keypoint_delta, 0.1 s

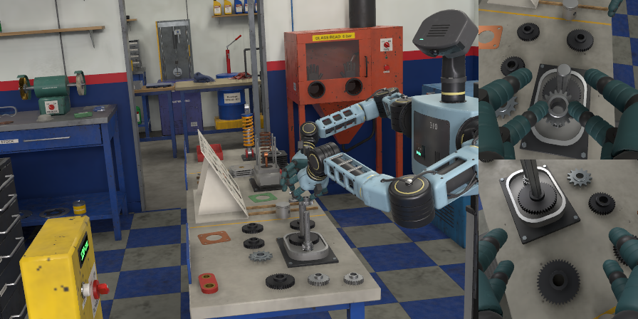R 166 569 1895, -25 64 -73, -95 0 32, 96, tips 19 -56 131, 19 56 131, -19 56 131, -19 -56 131. L 159 517 1656, -18 64 75, 97 0 24, 49, tips 19 32 131, 19 -33 131, -19 -17 129, -19 18 129. Base. Camera 1517, -2 24 97, 100 7 0

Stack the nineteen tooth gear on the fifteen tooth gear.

R500500500505500499496500502t500500500i500500500m500500500r500500500 L501512501493499500502499500t500500500i500500500m500515494r500485494 B500500500
